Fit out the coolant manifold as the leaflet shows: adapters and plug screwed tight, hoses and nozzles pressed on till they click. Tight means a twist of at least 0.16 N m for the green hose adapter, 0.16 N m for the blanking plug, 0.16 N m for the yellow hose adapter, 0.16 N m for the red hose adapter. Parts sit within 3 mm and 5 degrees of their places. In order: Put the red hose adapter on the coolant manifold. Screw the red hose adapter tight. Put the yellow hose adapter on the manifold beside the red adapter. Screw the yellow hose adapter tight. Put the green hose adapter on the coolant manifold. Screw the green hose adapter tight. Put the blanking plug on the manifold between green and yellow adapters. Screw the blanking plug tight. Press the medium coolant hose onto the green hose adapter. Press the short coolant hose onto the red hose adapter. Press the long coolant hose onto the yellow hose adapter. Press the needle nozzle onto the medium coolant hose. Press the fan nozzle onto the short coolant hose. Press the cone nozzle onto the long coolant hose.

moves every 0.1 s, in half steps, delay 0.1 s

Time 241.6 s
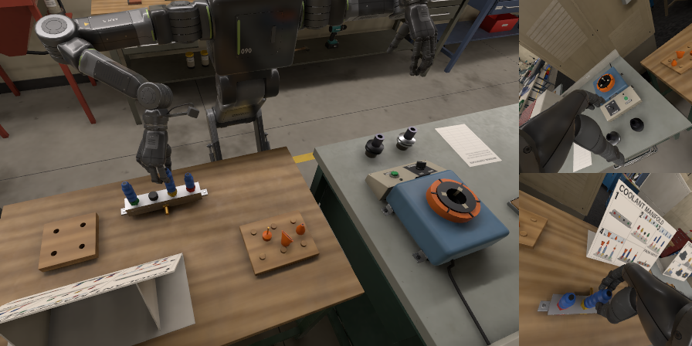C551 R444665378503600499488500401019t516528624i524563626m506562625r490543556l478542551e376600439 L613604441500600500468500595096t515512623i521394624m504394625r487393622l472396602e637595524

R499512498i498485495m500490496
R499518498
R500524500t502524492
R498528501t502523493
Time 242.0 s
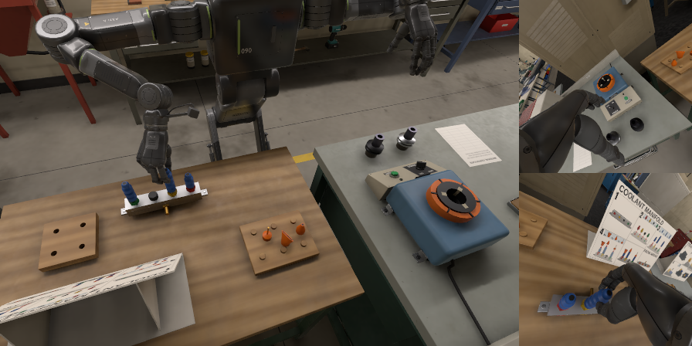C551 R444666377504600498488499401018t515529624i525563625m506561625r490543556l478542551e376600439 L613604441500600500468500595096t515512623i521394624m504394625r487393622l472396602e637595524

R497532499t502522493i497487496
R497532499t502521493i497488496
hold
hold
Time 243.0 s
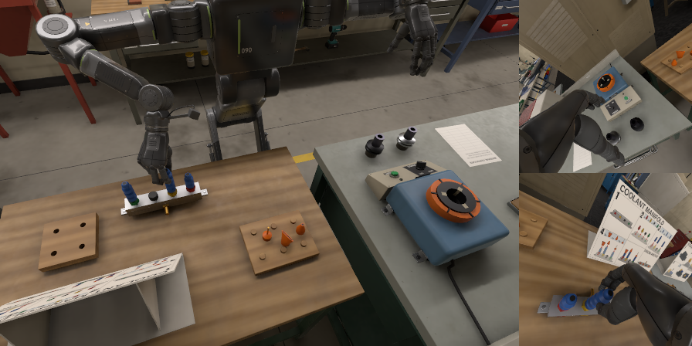C551 R444667377503600498488498401017t514528623i524561625m505560623r490543556l478542551e376600438 L613604441500600500468500595096t515512623i521394624m504394625r487393622l472396602e637595524

R496508502t504527491i497487496m501489496
R496498502
R496490502t503525492i498488496m500490497
R498490501t503523493
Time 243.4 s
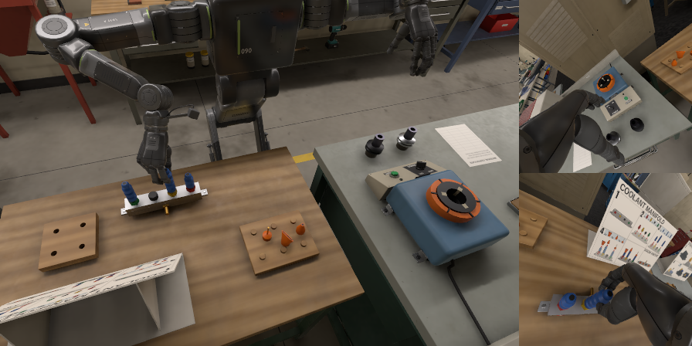C551 R444666377503600500488500401018t514528624i524562625m506561624r490543556l478542551e376601438 L613604441500600500468500595096t515512623i521394624m504394625r487393622l472396602e637595524

Rt502521493i498489496m499491496
Rt502518495i498490497m500492497
Rt502516495i498492497m501494497
Rt502515496
Rt501508498i499496499m500497499
R502496499t499500500i500499500m499499500
R502498499t500499500i500501500m499500500
Rt500499500i500501500m499501500
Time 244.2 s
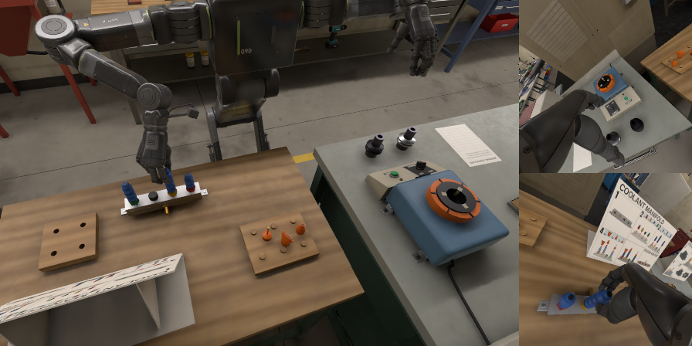C551 R443666377503600499488500401021t515527624i524563626m506561625r490543556l478542551e376601439 L613604441500600500468500595096t515512623i521394624m504394625r487393622l472396602e637595524

R500492500t500499500i500502500m500502500
R500478500t500498500i500503500m500503500
R500464500t500494500i500508500m501509500r500499504l500499501
R502454499t500496500l501498505
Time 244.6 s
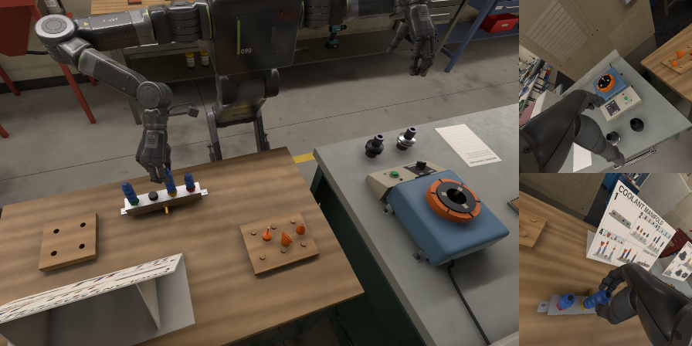C551 R443664377503600499488500401025t514525625i524565626m505563625r490543556l478542551e376600439 L613604441500600500468500595096t515512623i521394624m504394625r487393622l472396602e637595524

R515454494503496501500r500498507l500499504
R538462481501490502500t501500500l500499503
R564476467500484500500r500501503l500500502
R588490457500482500500r500500502e551468407 Le500502500
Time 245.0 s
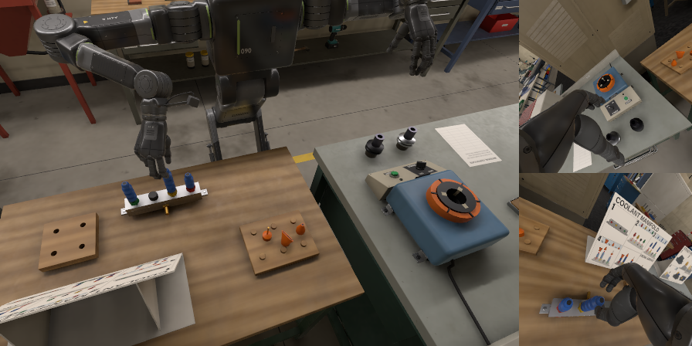C551 R446656376503600500491500400036t514521625i524572626m506571625r490541563l478540555e377599437 L613604441500600500468500595096t515512623i521394624m504394625r487393622l472396602e637595524

R604498449500480500500t500501500r500500502l500500502
R612498446499478503500
R611500449499476503500l500500502
R611498449498476501500r500499501
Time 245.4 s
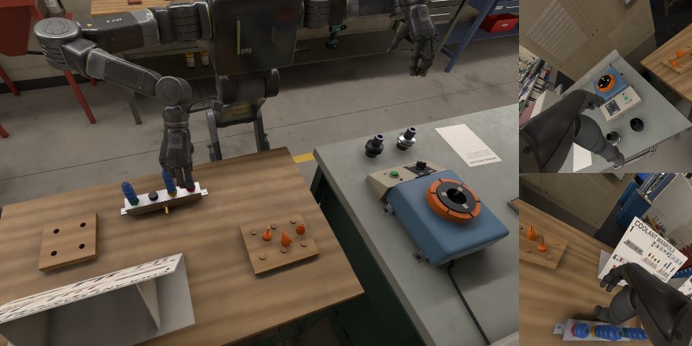C551 R465654367502600500504500400035t515522625i524572626m506572625r490541565l478540557e389593418 L613604441500600500468500595096t515512623i521394624m504394625r487393622l472396602e637595524

R609500450500478500500l501500501e588480426
R609498450499478498500
R607502450497478499500l501499501
R607510450497478499500
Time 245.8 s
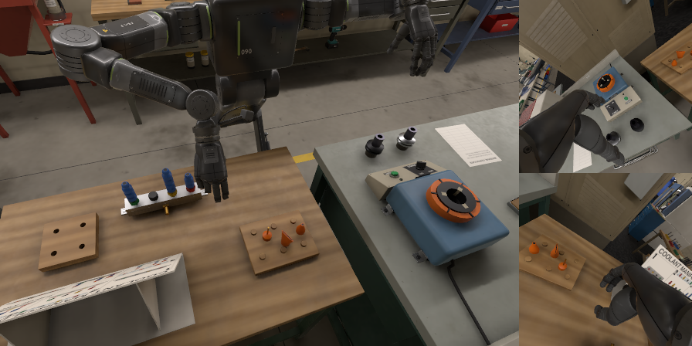C551 R487655358501600501520500402035t515522625i524572626m506572625r490540566l479540559e407589403 L613604441500600500468500595096t515512623i521394624m504394625r487393622l472396602e637596523

R604524449498478501500
R599538452500478500500
R584554458498478501500
R565570469497480499500
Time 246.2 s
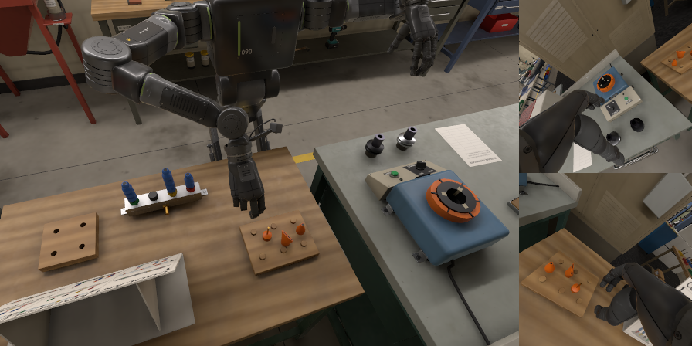C551 R508659348500600501535500406035t515522625i524572626m506572625r490540566l479539560e425591394 L613604441500600500468500595096t515512623i521394624m504394625r487393622l472396602e637596523

R539572480497482499500
R517560490499488498500
R503540497500492500500
R497526499500496500500
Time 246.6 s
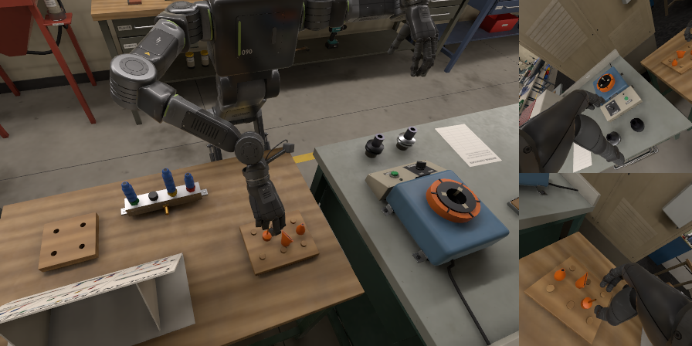C551 R519672344500600500546500411035t515522625i524572626m506572625r490540566l479539560e436599391 L613604440500600500468500595096t515512623i521394624m504394625r487393622l472396602e637596523

R496512500
R498504501
hold
hold
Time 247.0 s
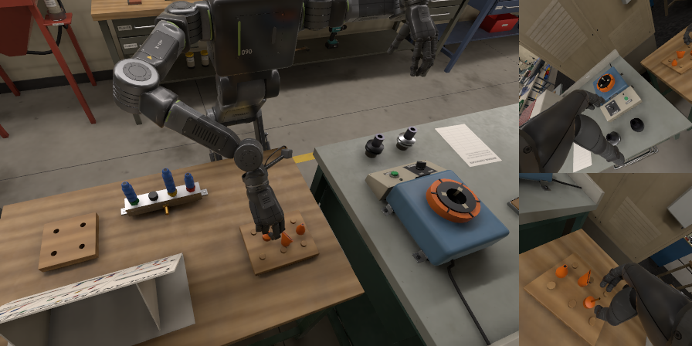C551 R519675344500600500547500412035t515522625i524572626m506572625r490540566l479539560e436601391 L613604440500600500468500595096t515512623i521394624m504394625r487393622l472396602e637596523

R496504502
R496510502
R496524502497498499500
R498534501
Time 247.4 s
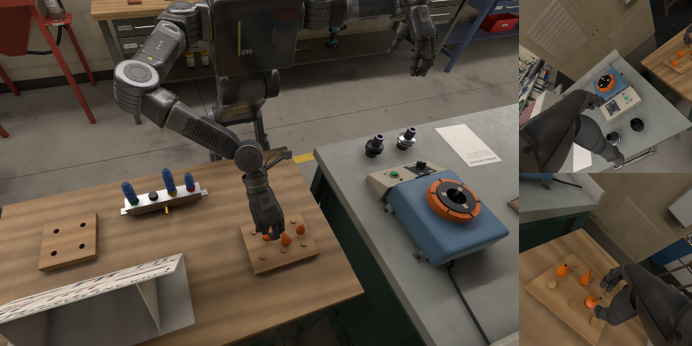C551 R519677344500600500547500412035t515522625i524572626m506572625r490540566l479539560e437601391 L613604441500600500468500595096t515512623i521394624m504394625r487393622l472396602e637596523

R496544502
R498546501e511520500
R496544502
R498538501
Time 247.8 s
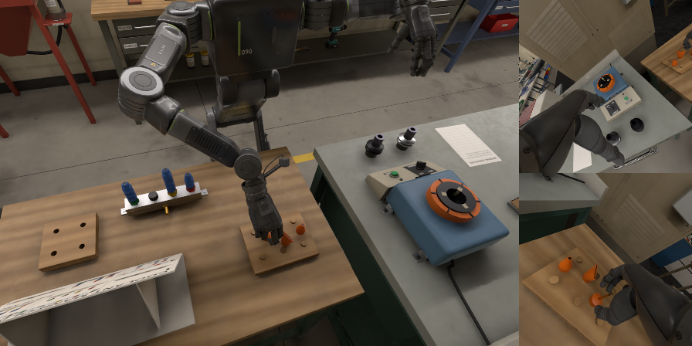C551 R519686344500600499548499412035t515522625i524572626m506572625r490540566l479539560e438606391 L613604440500600500468500595096t515512623i521394624m504394625r487393622l472396602e637596523

R498530501
R498520501
R498510501
R496504500
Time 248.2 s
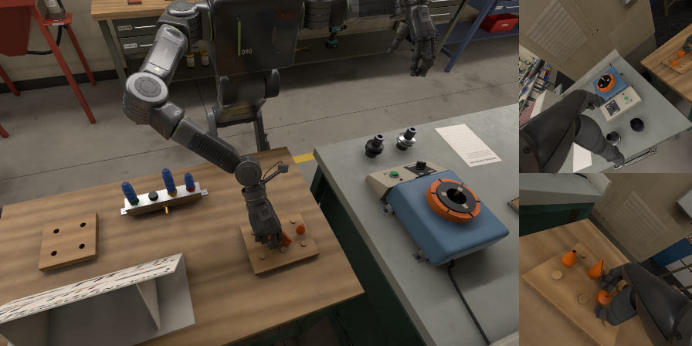C551 R519691344500600499548499412035t515522625i524572626m506572625r490540566l479539560e439609391 L613604440500600500468500595096t515512623i521394624m504394625r487393622l472396602e637596524

hold
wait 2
Rt500503500i499495500m501497500
R498500501t500505500i499493500m501495500
Ri500493500m500495500
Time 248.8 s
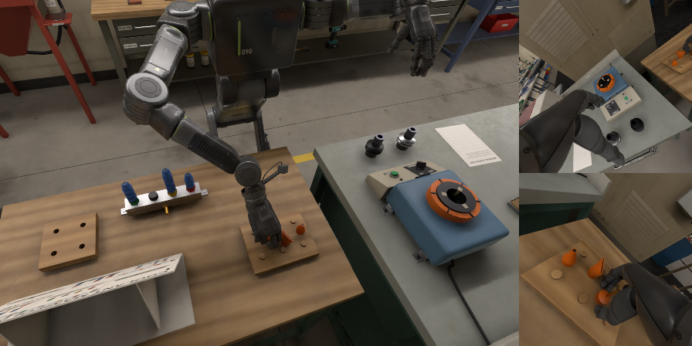C551 R519692344500600499548499412033t515523625i524570626m506570625r490540566l479539560e440609391 L613604441500600500468500595096t515512623i521394624m504394625r487393622l472396602e637596524

Rt500506500i500494500m500495500
Rt500506500m500495500
Rt500507499
Ri500497499m500498499
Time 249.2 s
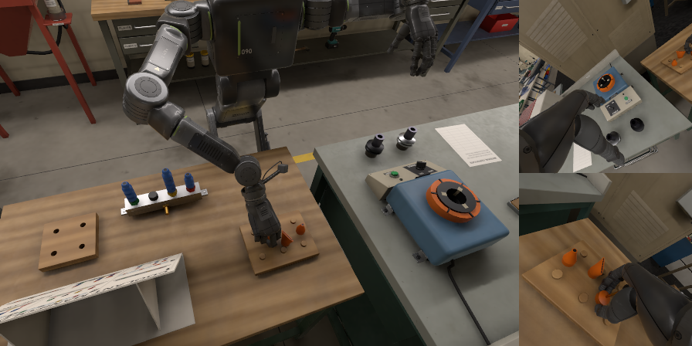C551 R519691344500600499548499412024t515524625i524563626m507564626r490540566l479539560e440609391 L613604441500600500468500595096t515512623i521394624m504394625r487393622l472396602e637596524

Rt501513497i499493498m500496498r500500498l500501498
R497498499t501517495i499491497m499493497r500500497l501500497
R497486499500504500500t501518495
R496466500500506500500r500500497l501500497
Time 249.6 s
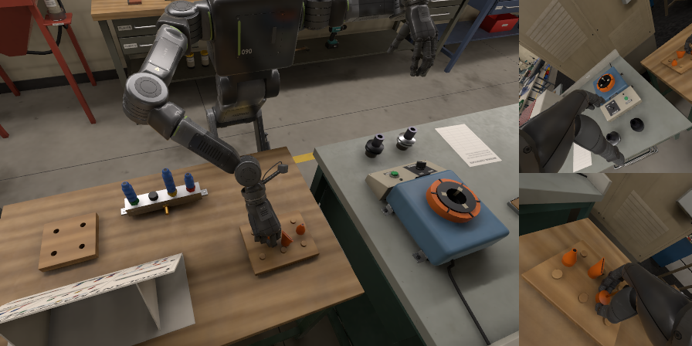C551 R519692344500600499548499412020t515527624i524561625m506563625r490540564l479539557e440609391 L613604441500600500468500595096t515512623i521394624m504394625r487393622l472396602e637596524

R494440501500510500500i498492498r500500497
R486420504500514500500m500493497l500500498
R475406507500518500500t501515496r500500497l500500498
R459400512500518500500
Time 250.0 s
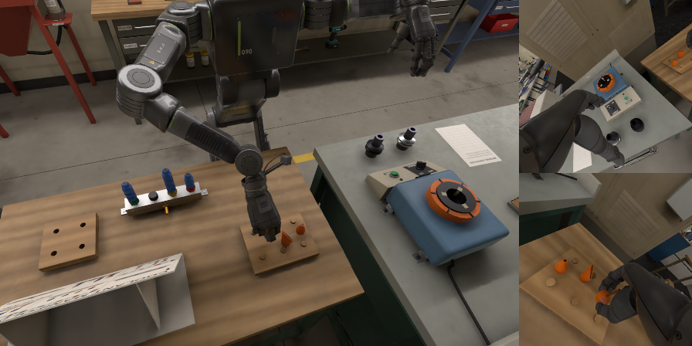C551 R517680344500600499541499409020t515528624i523562626m506563625r490540561l479539555e437604391 L613604440500600500468500595096t515512623i521394624m504394625r487393622l472396602e637596524

R441402515500520500500t501514496r500501497l500501498
R426414520502520499500t501513497i499492497m500494498l500501498
R408434525502520499500
R398452528502520499500r499501498l500501499
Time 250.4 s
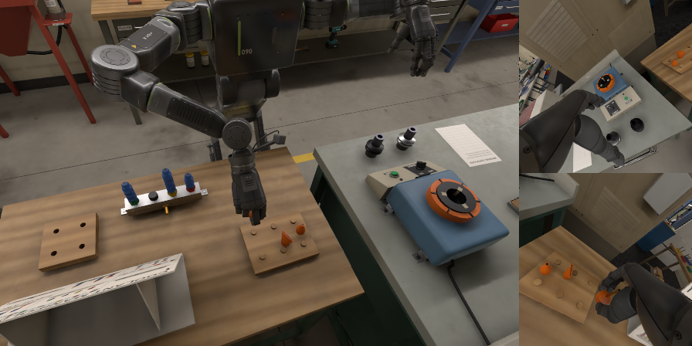C551 R506662347501600499528499404020t515527624i523561626m506563625r491540558l479540552e426594393 L613604440500600500468500595096t515512623i521394624m504394625r487393622l472396602e637596524

R388470530501520502500i499493498l500501499e415480544
R386482529501520502500m500495498 Le498498505
R387492531503520501500t501513497i499494498r500502499l500501499
R387496531502522499500
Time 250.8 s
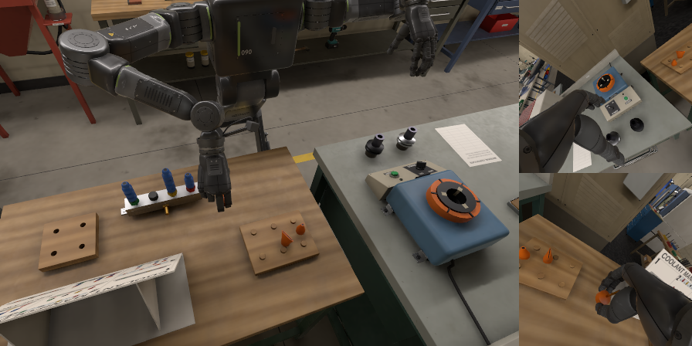C551 R484656352500600499515499401020t515527625i524561626m506563625r490541556l478541551e409591402 L613604441500600500468500595096t515512623i521394624m504394625r487393622l472396602e637596523

R387502531503522501500
R388500528501520502500
R388498528501520502500
R388500530500520500500
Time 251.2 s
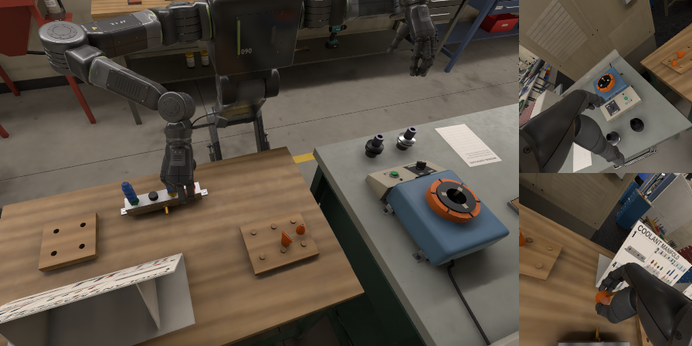C551 R462656357500600500501500400020t515527625i524561625m506563625r490543556l478542551e393593414 L613604441500600500468500595096t515512623i521394624m504394625r487393622l472396602e637595524

R388500530500520500500
R388500530500520500500
R388498528501520502500
R392500528503520501500
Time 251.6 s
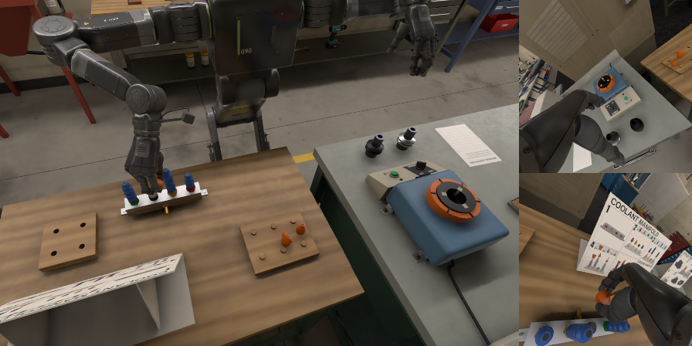C551 R440656363501600499487499401020t515527625i524561625m506563625r490543556l478542551e380597431 L613604441500600500468500595096t515512623i521394624m504394625r487393622l472396602e637595524

R399500525503520501500
R412502524500518500500
R433508517500512500500
R453514512501508502500
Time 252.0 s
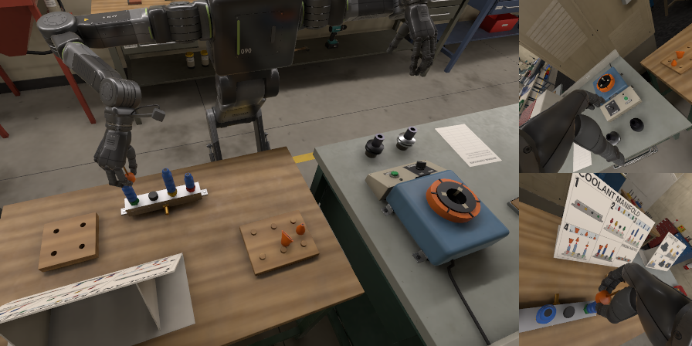C551 R421657368501600500474500403020t515527625i524561625m506563625r490543556l478542551e373602448 L613604441500600500468500595096t515512623i521394624m504394625r487393622l472396602e637595524

R476512504501506502500
R491506500
hold
hold
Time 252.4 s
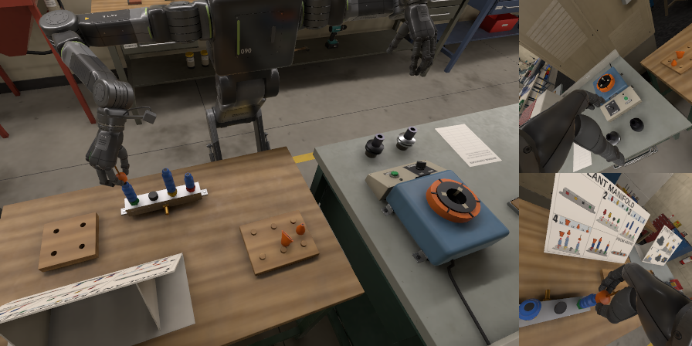C551 R416659369500600500471500404020t515527625i524561625m506563625r490543556l478542551e371603453 L613604441500600500468500595096t515512623i521394624m504394625r487393622l472396602e637595524

R502500499
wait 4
R505500496
hold
hold
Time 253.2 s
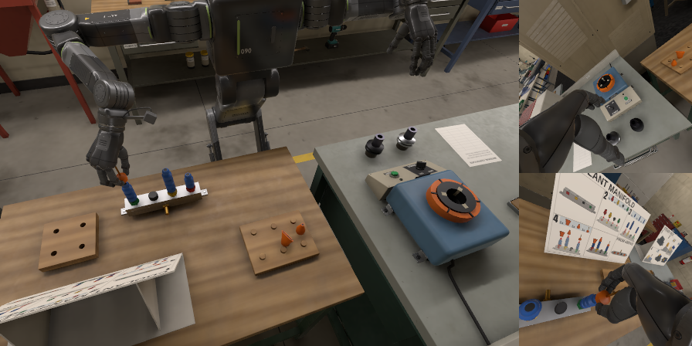C551 R416659369500600500471500404020t515527625i524561625m506563625r490543556l478542551e372603452 L613604441500600500468500595096t515512623i521394624m504394625r487393622l472396602e637595524

hold
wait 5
R501500497501500497500
R501502497502500495500
R500502496502500490500
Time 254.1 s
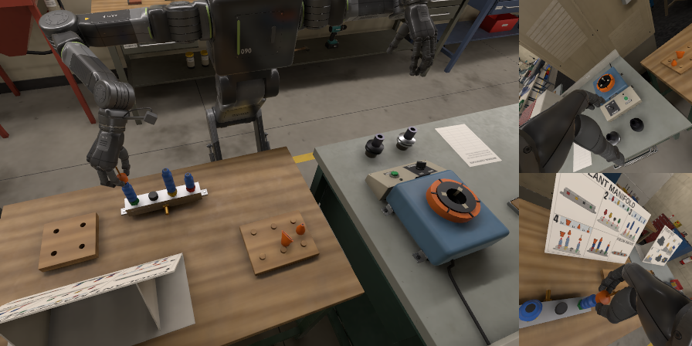C551 R416659369501600500471500404020t515527625i524561625m506563625r490543556l478542551e372603452 L613604441500600500468500595096t515512623i521394624m504394625r487393622l472396602e637595524

R500504496503500488500
R500502496503500488500
R501502497
R502506499501500497500e503508501
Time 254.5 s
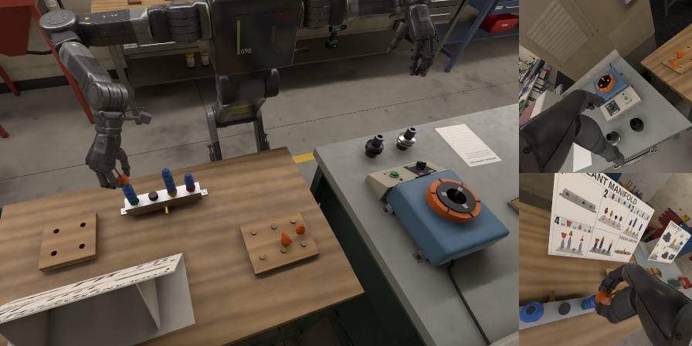C551 R417660368508600502471505404020t515527625i524561625m506563625r490543556l478542551e371603453 L613604441500600500468500595096t515512623i521394624m504394625r487393622l472396602e637595524

R502514499
R501516497
R500518500
R502516499
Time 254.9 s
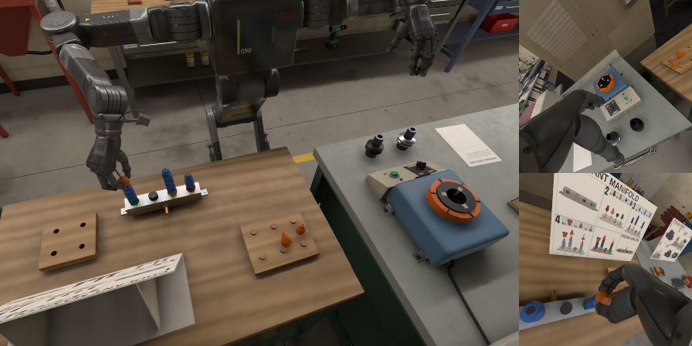C551 R417662368509600503471505404020t515527625i524561625m506563625r490543556l478542551e371604453 L613604441500600500468500595096t515512623i521394624m504394625r487393622l472396602e637595524

R502514499
R502516499
R500518500t501514497i499492498
R500520500t501515496
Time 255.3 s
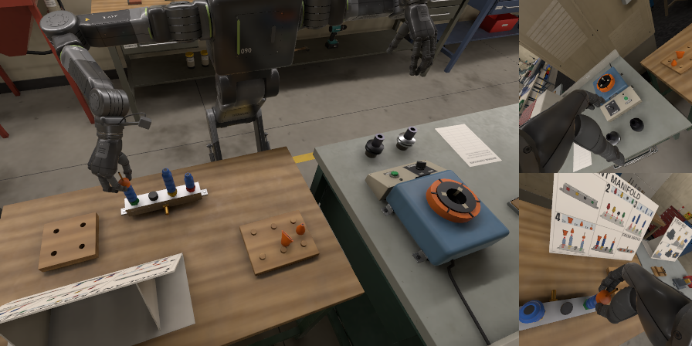C551 R417664368509600502471505404020t515527625i524561625m506563624r490543556l478542551e372604453 L613604441500600500468500595096t515512623i521394624m504394625r487393622l472396602e637595524

R500522500t501516496m500495499
hold
R500518500t501515496
hold
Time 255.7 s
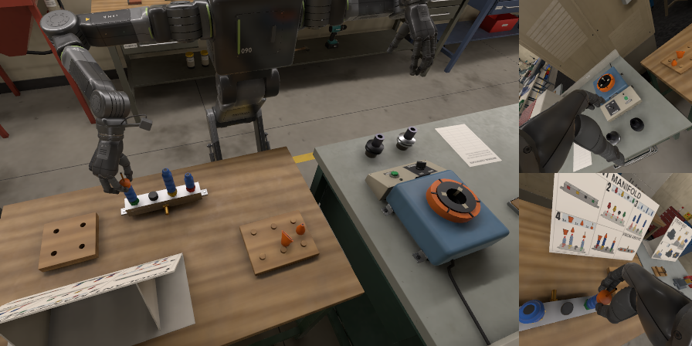C551 R417666368509600502471504404019t515527625i524560625m506563624r490543556l478542551e372603452 L613604441500600500468500595096t515512623i521394624m504394625r487393622l472396602e637595524

R500514500
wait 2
R500510500t501508499i499497499m500497500
R500506500t500500501i500499500m500499500
R500504500t500499500i500501500m500501500
Rt500499500i500502500m500502500
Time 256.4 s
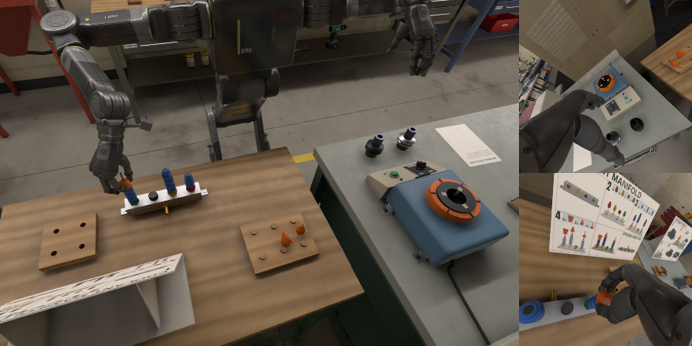C551 R417666368509600502471505404021t515526625i524560625m506563624r490543556l478542551e372603452 L613604441500600500468500595096t515512623i521394624m504394625r487393622l472396602e637595524

R501500502t500499499i500503500m500503500
Rt500498499i500503500m500503500
R502496499t500496499i500509500m500506500r500499504l500499503
R501494497t500498500m500505501
